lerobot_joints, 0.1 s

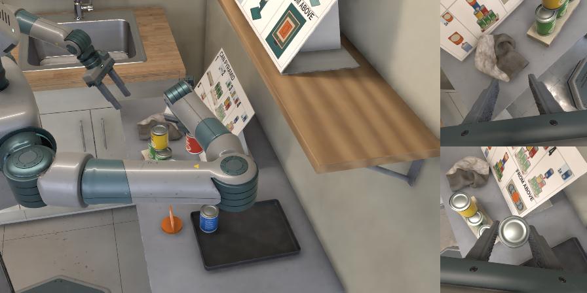R joints 95 36 -92 126 -110 68 51, 570 -41 248, 37 34 -86, 68 -73 0, 57. L joints 39 85 -52 137 -114 55 4, 474 353 150, 44 -28 -86, -74 -65 -17, 60. Torso joints 776. Base. Camera 7 -1086 1225, 40 64 -65, 87 -49 6
{"right_j1.pos": 94.6, "right_j2.pos": 36.4, "right_j3.pos": -91.9, "right_j4.pos": 125.8, "right_j5.pos": -110.0, "right_j6.pos": 68.2, "right_j7.pos": 51.0, "right_grip.pos": 44, "left_j1.pos": 38.5, "left_j2.pos": 85.1, "left_j3.pos": -51.6, "left_j4.pos": 137.2, "left_j5.pos": -114.2, "left_j6.pos": 55.0, "left_j7.pos": 4.2, "left_grip.pos": 47, "t1.pos": 776.1, "forward.pos": 0.0, "left.pos": 0.0, "turn_left.pos": 0.0}

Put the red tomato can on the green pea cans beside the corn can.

{"right_j1.pos": 95.7, "right_j2.pos": 27.4, "right_j3.pos": -90.9, "right_j4.pos": 128.9, "right_j5.pos": -111.4, "right_j6.pos": 72.2, "right_j7.pos": 60.7, "right_grip.pos": 37, "left_j1.pos": 38.6, "left_j2.pos": 85.2, "left_j3.pos": -51.5, "left_j4.pos": 137.3, "left_j5.pos": -114.0, "left_j6.pos": 55.1, "left_j7.pos": 4.1, "left_grip.pos": 47, "t1.pos": 774.9, "forward.pos": 0.1, "left.pos": 0.1, "turn_left.pos": 0.0}
